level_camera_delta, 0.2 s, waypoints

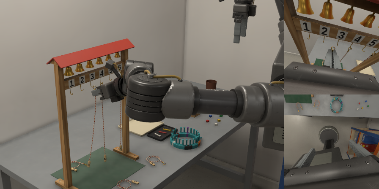R 357 296 1343, 0 100 0, 42 0 91, 110. L -162 475 1234, -72 39 58, 63 0 78, 3. Base. Camera 835, 0 36 93, 100 0 0

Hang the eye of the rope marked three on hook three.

R500500501500500500500 L505501515500500500497 B500500500
